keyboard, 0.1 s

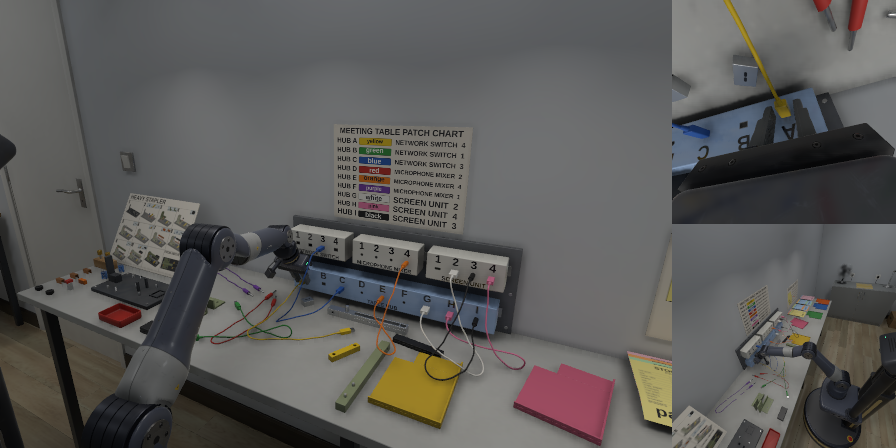R -116 571 1219, 25 85 47, -88 0 47, 30. Base. Camera 640, 0 29 96, 100 1 0

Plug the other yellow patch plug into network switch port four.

> a1 r2 s1
